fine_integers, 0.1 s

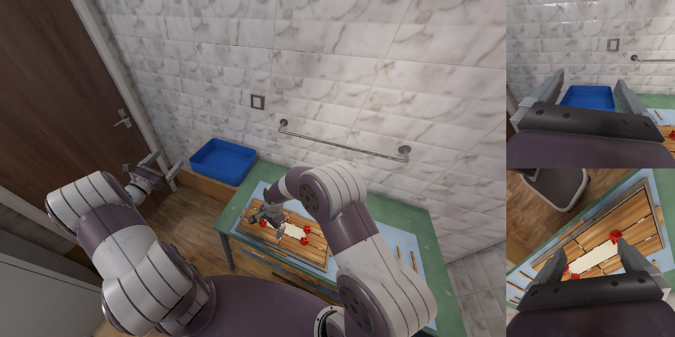R 370 10 153, 0 -1 -100, 63 77 -1, 94. L 443 431 400, 98 -16 7, -14 -97 -21, 94. Base. Camera 22 18 828, 70 14 -70, 19 -98 0
36981,979,15263,-10539,-29581,111,9380,44256,43123,39990,-20791,3879,-22724,9400,0,0,0

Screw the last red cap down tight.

done
